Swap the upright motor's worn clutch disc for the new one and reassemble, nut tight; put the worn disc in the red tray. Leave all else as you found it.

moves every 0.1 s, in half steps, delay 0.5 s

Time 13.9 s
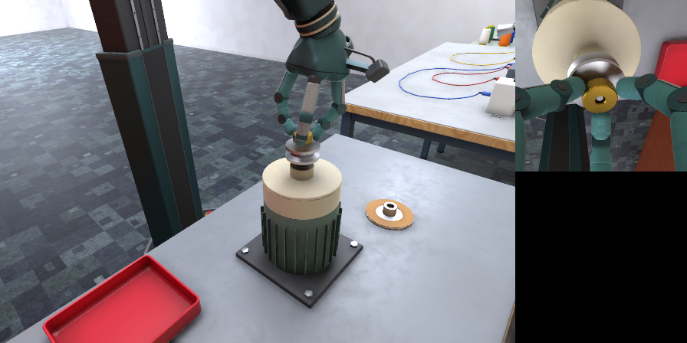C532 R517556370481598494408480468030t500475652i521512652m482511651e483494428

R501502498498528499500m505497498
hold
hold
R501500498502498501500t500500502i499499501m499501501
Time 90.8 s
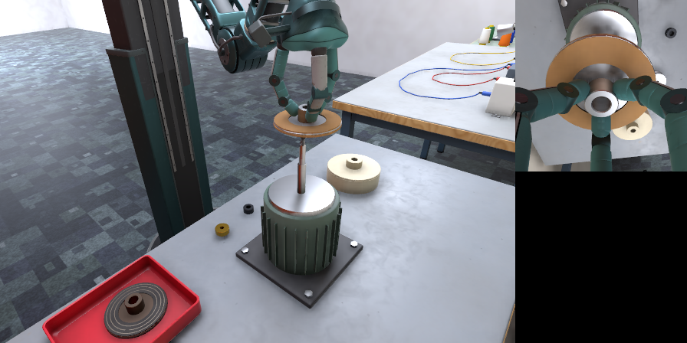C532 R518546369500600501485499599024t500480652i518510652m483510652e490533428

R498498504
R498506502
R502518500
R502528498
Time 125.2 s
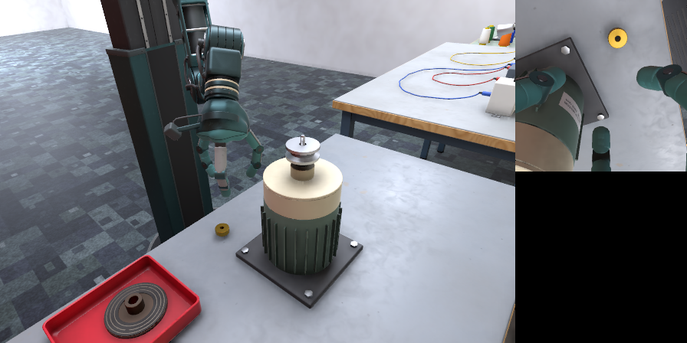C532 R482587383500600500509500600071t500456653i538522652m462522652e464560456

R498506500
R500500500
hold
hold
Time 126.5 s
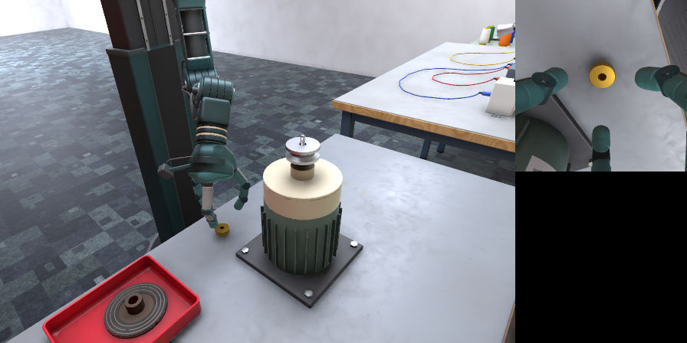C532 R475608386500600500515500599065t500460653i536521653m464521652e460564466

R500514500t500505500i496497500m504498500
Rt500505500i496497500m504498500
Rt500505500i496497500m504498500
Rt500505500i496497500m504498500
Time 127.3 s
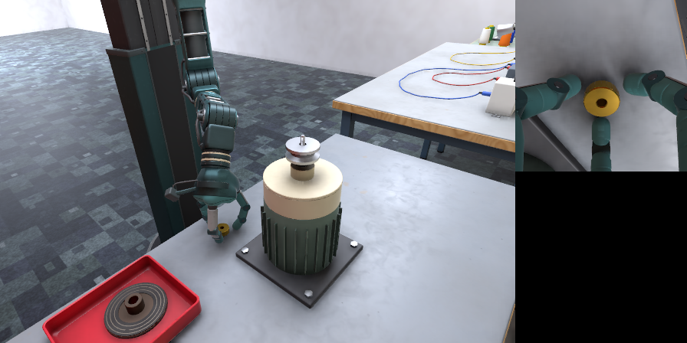C532 R475621386500600500515500599043t500472653i526515652m473516652e460564467

Rt500500499i499500500m504497500
Rt500502499i498499499m501500499
Rt500507497i492495496m506496497
R500494500t500511496i487492494m511494495e500494500
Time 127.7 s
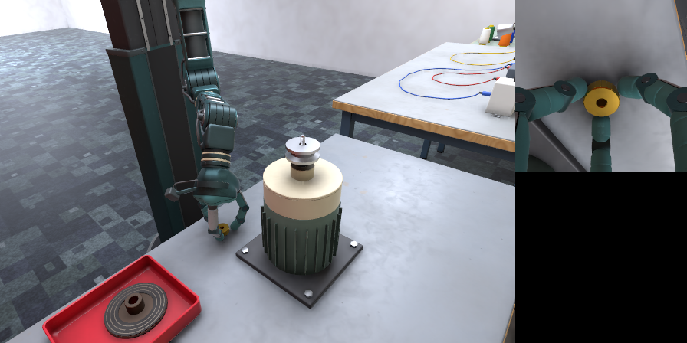C532 R475621387500600500515500599034t500477653i522513653m477513652e459564468

R500482500t500511496i487492494m512493495e500482500
R500468500e500468500
R500456500e500460500
R500446500i487492494e500456500
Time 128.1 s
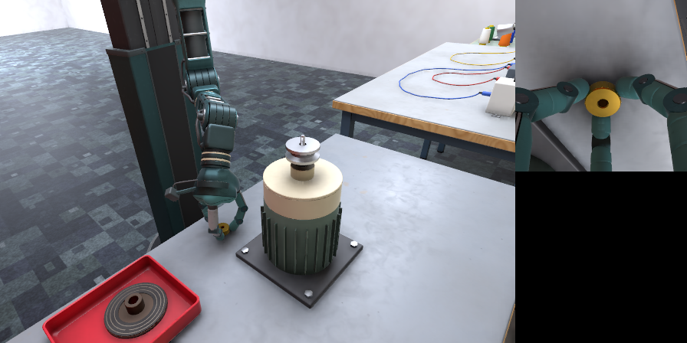C532 R475621387500600500515500599029t500479653i521512653m480512653e459564468

R500444500t500512495i485491493m513492493e500456500
R500450500m514492493e500456500
R500456500t500513494i484490492m515491492e500456500
R500458500i483490491m516491492e500456500
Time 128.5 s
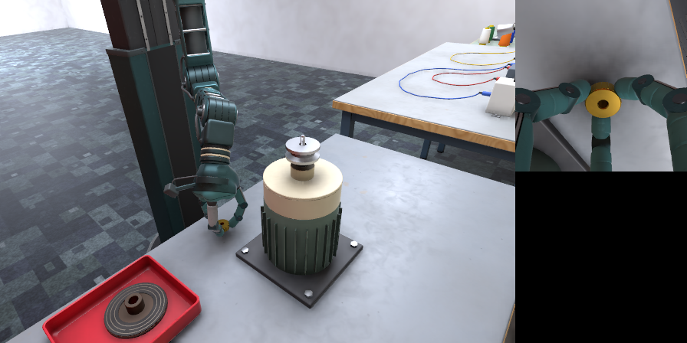C532 R475618387500600500515500599026t500481652i519511652m481511652e459561468

R500456500e500456500
R500456500e500456500
R500456500e500456500
R500458500e500456500
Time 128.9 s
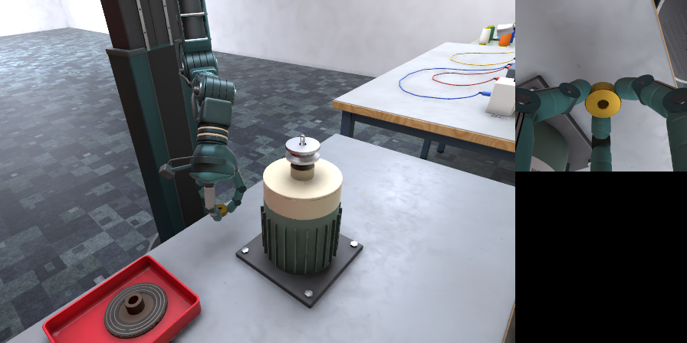C532 R475607387500600500515500599026t500481652i519511652m481511652e459552468

R500458500e500458500
R500460500e500458500
R500458500e500458500
R500458500e500458500
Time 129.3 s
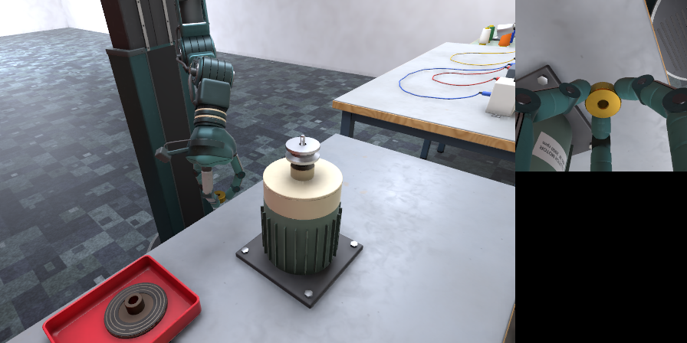C532 R475599387500600500515500599025t500481652i519511652m481511652e460543468

R500460500e500458500
R500470500e500458500
R500482500e500470500
hold
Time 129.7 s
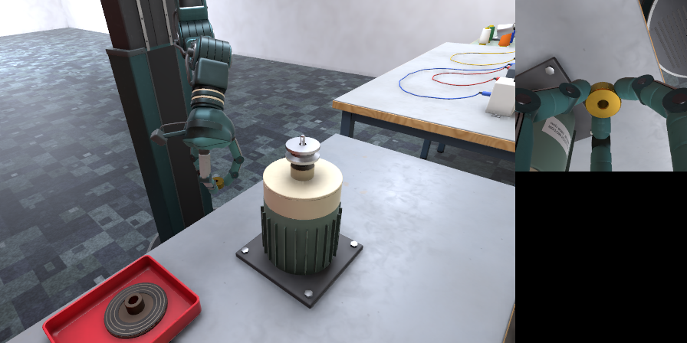C532 R475589386500600500515500599025t500481652i519511652m481511652e460534467

hold
hold
hold
R506488499500498500500
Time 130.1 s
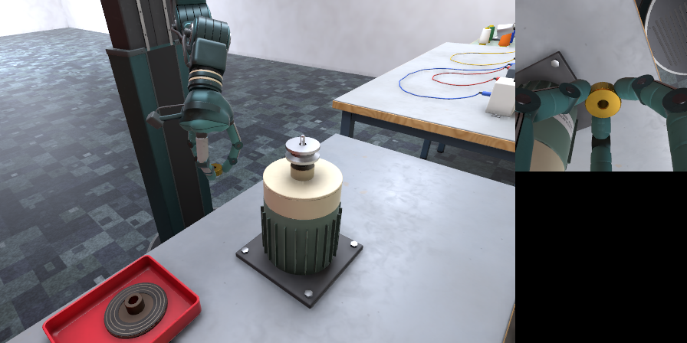C532 R475581386500600500515500599025t500481652i519511652m481511652e460525467

R517476494500494500500
R532456488500490500500
R547438481500486500500
R559424475500482500500
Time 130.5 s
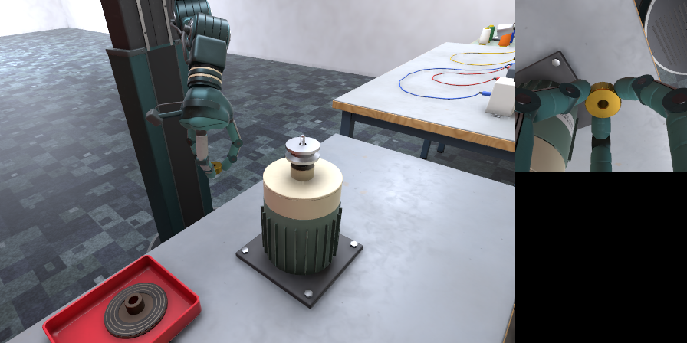C532 R475581386500600500515500599025t500481652i519511652m481511652e460523467

R566422472500480500500
R572426470500480498500
R574434470502480498500
R578444469502478500500
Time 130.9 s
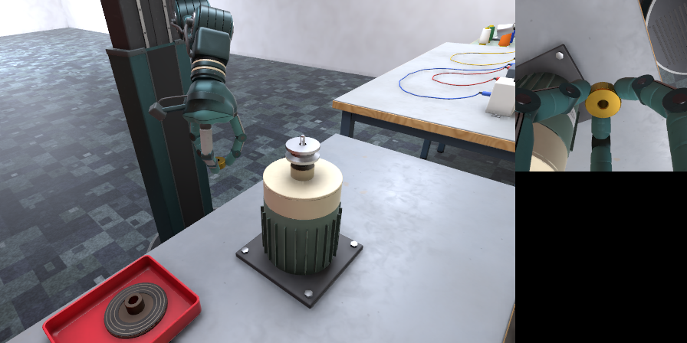C532 R478576385500600500511500599025t500481652i519511652m481511652e461523466

R581452465500478500500
R582466467500478500500
R576478469500480498500
R557488477500484500500
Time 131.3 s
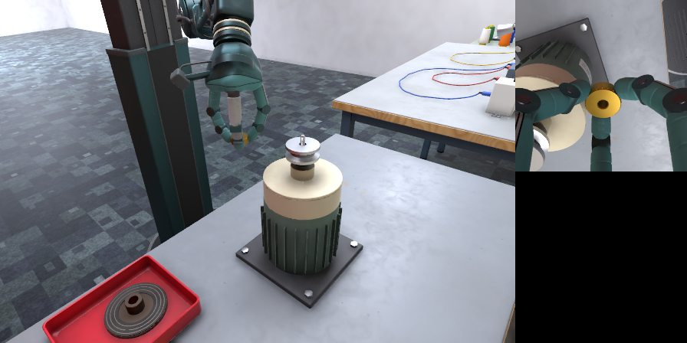C532 R492561380500600499498501600025t500481652i519511652m481511652e466519457

R536494484498490498500
R519498494
hold
hold
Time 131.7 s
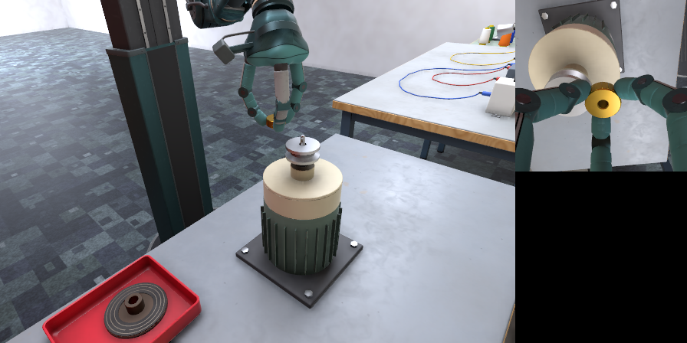C532 R508551373500600500482500598025t500481652i519511652m481511652e476513446

hold
R498508500
R498516500500500502500
R498518500
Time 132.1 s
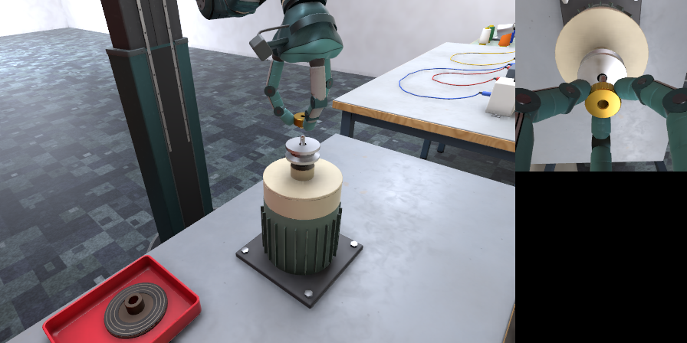C532 R517549369500600500474500597025t500481652i519511652m481511652e480508442

R500518500
R500518502
R500518502i484489492
R500516500i484489492
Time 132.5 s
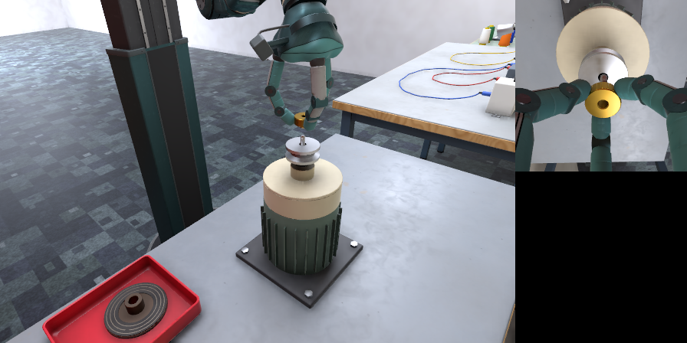C532 R517549369501600500474500597025t500481652i519511652m481511652e480509442

R500512500i484489492
R500506500i484489491
Ri484489491
Ri484489491
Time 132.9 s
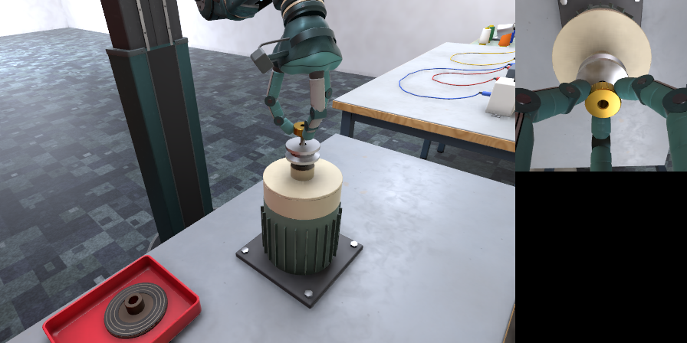C532 R517554369500600500474500597025t500481652i519511652m481511652e480509442

Ri484489492
R500502500500508500500i484489492
R500502500502546500500i484489492
R500500502502588500500i484489492
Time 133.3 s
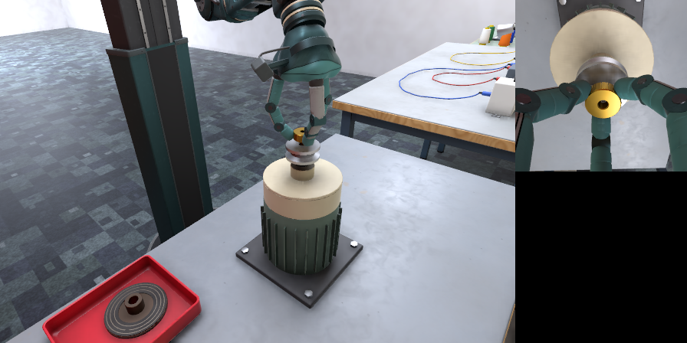C532 R517556369500600500474500597025t500481652i519511652m481511652e480509443

R500500502502612500500i484489492
R500502502502616500500i484489492
R500500502504618496500i484489492
R500500502507618493500i484489491
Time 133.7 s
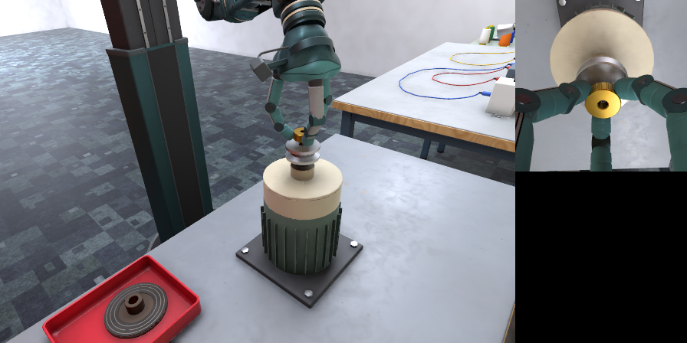C532 R517556369500600500479500598025t500481652i519511652m481511652e480509443

R500500502509616489500i484489492
R500500502510616487500i484489492
R500500502506616487500i484489491
R502500504501616488500i484489491
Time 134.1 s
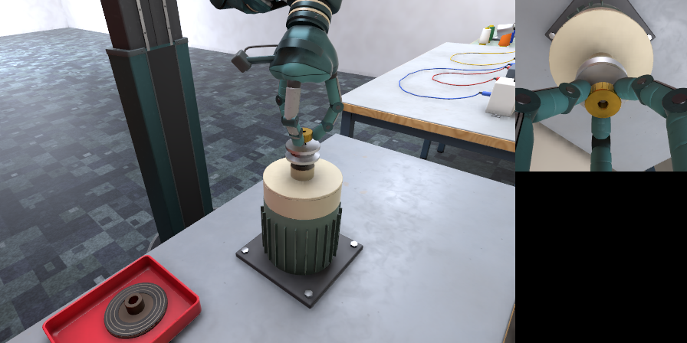C532 R517556369501600501554498584025t500481652i519511652m481511652e487504439

R504500502499616492500i484489491
R506500503500618496500i484489491
R506500501500618496500i484489491
R506500499500618496500i484489491
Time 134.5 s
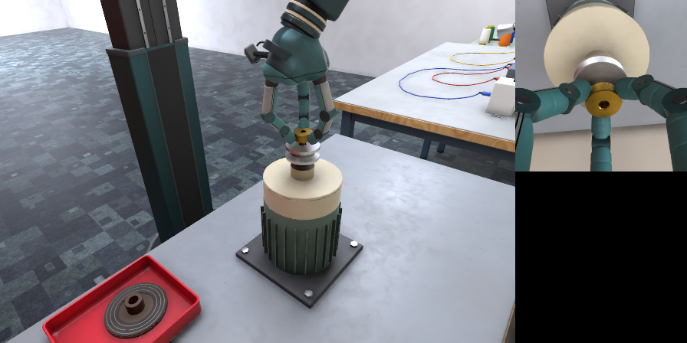C532 R516556370511599501598489516025t500481652i519511653m481511652e492491428

R504500498500618498500i484489491
R504500496500618498500i484489491
R504500496498618498500i484489491
R502500496498616498500i484489491
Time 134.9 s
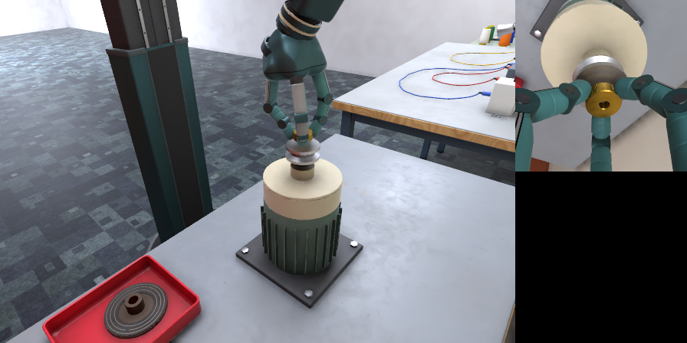C532 R516556370511599490578485439025t500481652i519511653m481511652e492482421

R503500494498616498500i484489491
R501500494498616498500i484489491
R501500494496618498500i484489491
R499500494496618498500i484489491
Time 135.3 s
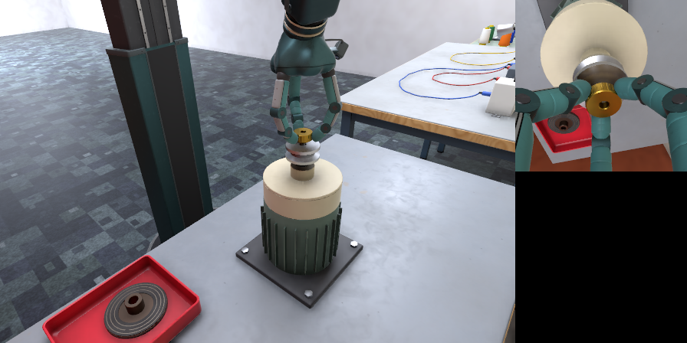C532 R517556371501599485517485403025t500481652i519511653m481511652e490479418

R498500496498618498500i484489491
R496500496498618500500i484489491m516491491
R496500496498618500500i484489491
R494500497498618500500i484489491
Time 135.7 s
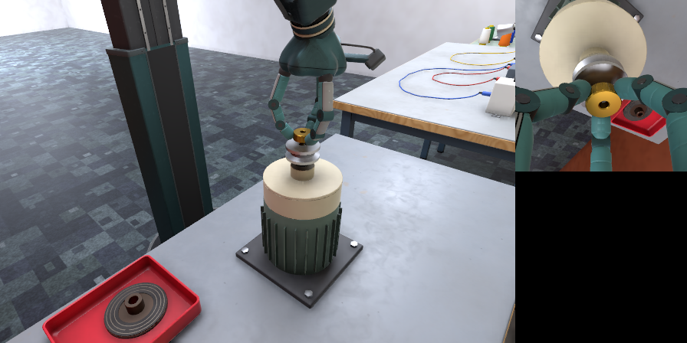C532 R517556370489599490433485428025t500481652i519511653m481511652e484489422

R494500499498618500500i484489491
R494500499498608502500i484489491m516491491
R496500500498570502500i484489491
Ri484489491
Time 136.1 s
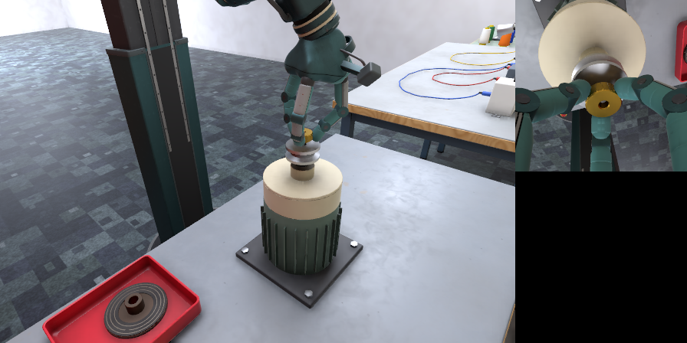C532 R517556370485599500402485491025t500481652i519511653m481511652e481498429

R498498502500506502500i484489491
Ri484489491
Ri484489491
Rt500509497i488491494m513493494
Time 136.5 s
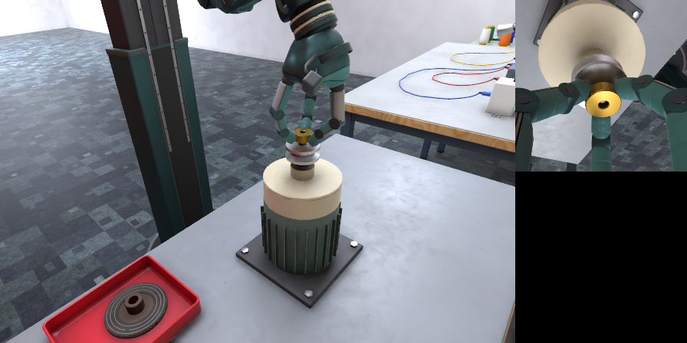C532 R517556369490599511431485571025t500481652i519511653m481511652e480503434

R498498502500498500500t500503499i496497498m504498498
R498498502500496500500t500499500i501500500m499500500
R498498502500494500500t500499500i501501500m499501500
R498500502500486500500t500498500i501501500m499501500
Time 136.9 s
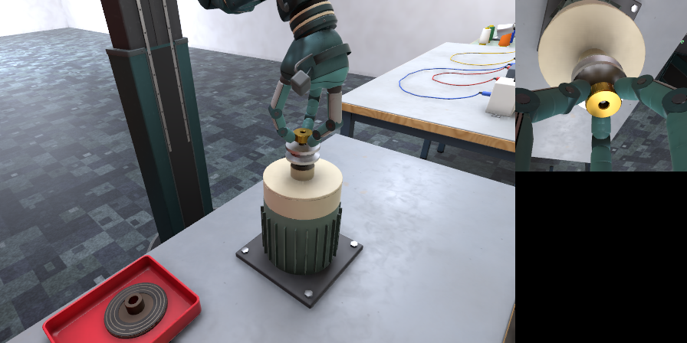C532 R517556369490599511436485575025t500481652i519511653m481511652e481503434

R498500504500446502500i502501500m498501500
R500498504500402502500t500495500i504502500m496502500
R500496502500380500500t500495499
R500498500500376498500t500495499m498501500
R500498500500374498500t500498500
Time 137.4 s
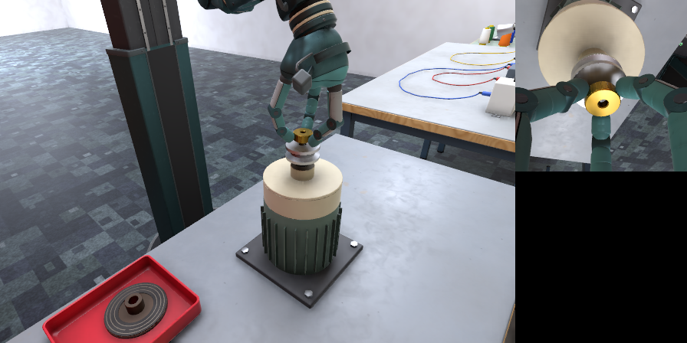C532 R517556370490599511433485573030t500478653i521512653m479512653e481503435

R500498500500374500500
R500498500500376500500
R500500502502376500500
R500500502502376500500
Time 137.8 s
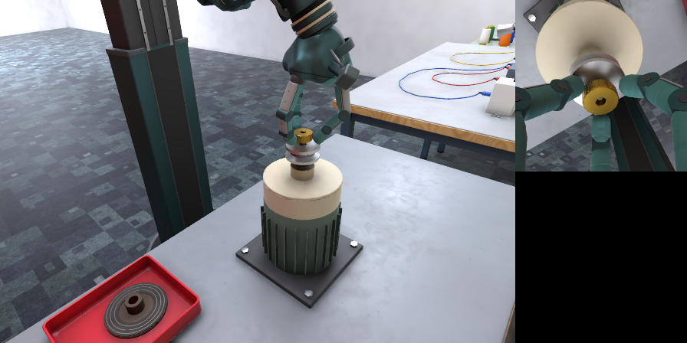C532 R517556370485599502402484516038t500473652i524514653m476514653e480501432

R500500500500376500500
R500498500500376500500
R498498500500374500500
R500498502500374500500
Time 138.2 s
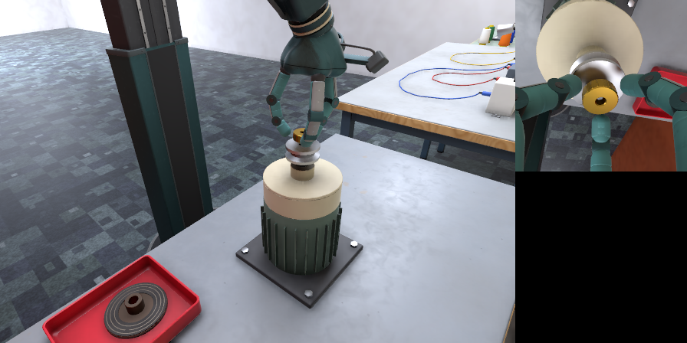C532 R517556370489599489427485433040t500472653i525514653m476514653e482493425

R500500502500374500500
R500500500500376500500
R498500498500376502500
R500500498500376502500
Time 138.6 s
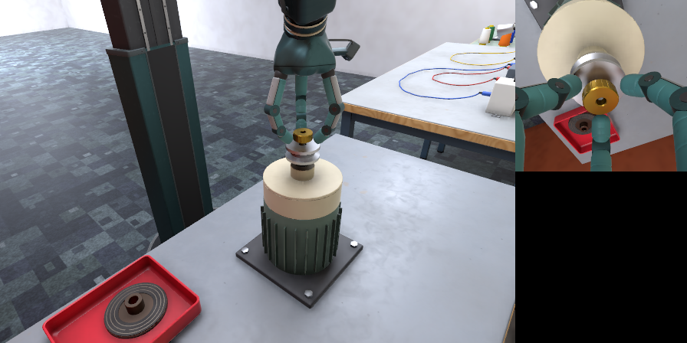C532 R517556370501599485506485401040t500472653i525514653m476514653e487482419

R500500500500374502500
R500500500500374500500
R500500500500374500500
R500500500500376500500
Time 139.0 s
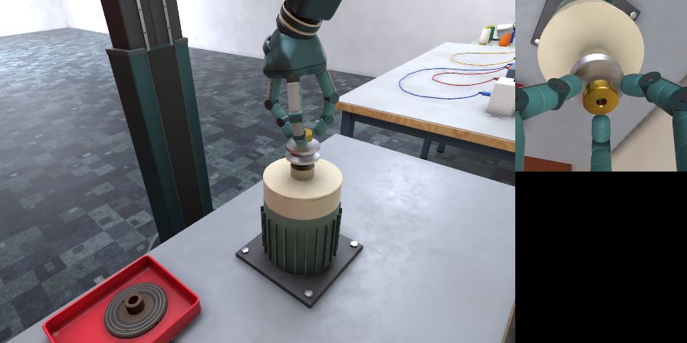C532 R517556370512599490574484435040t500472653i525514653m476514653e491480420

R500500500500376502500
R502500500498376500500
R502500500498374500500
R500502500500376500500
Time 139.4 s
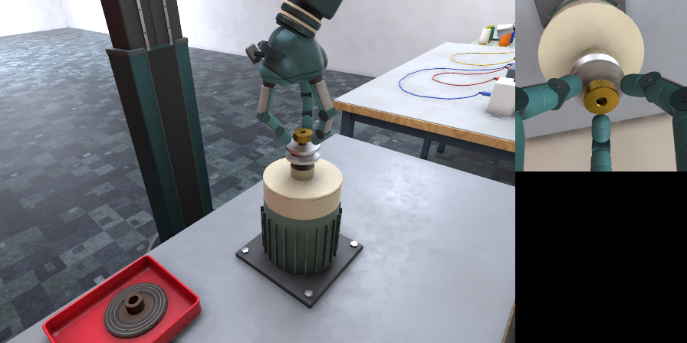C532 R517556370515599505595484528040t500472653i525514653m476514653e490491427

R500500498500384500500
R500500498498426500500
R500500500498470500500
hold
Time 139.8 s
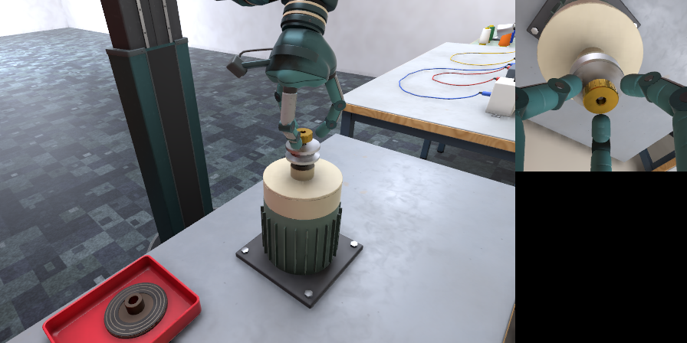C532 R517556370506599514538485591040t500472653i525514653m476514653e487499433

hold
hold
hold
hold
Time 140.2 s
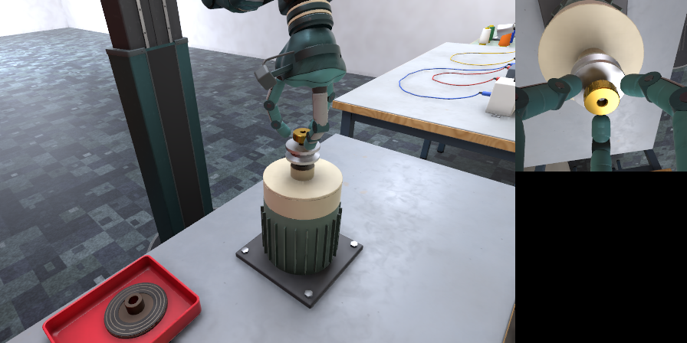C532 R517556369496599514474486595040t500472653i525514653m476514653e483503435

R498500502
hold
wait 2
Rt500506500i494497500m505497500
R500500500502502500500t500512500i489494500m510494500
